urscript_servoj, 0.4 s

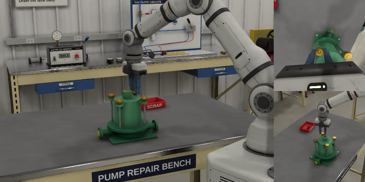R joints -5 35 84 0 61 100, 661 54 174, 0 0 -100, -100 7 0, 28. Torso joints 569. Camera -557 1069 544, 74 -63 -23, -65 -76 -2
servoj([-0.0921, 0.6124, 1.4582, -0.0044, 1.0719, 1.7389])
rq_move(190)
set_torso([0.569])

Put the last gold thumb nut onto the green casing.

servoj([-0.0940, 0.6140, 1.4550, -0.0022, 1.0758, 2.6857])
rq_move(214)
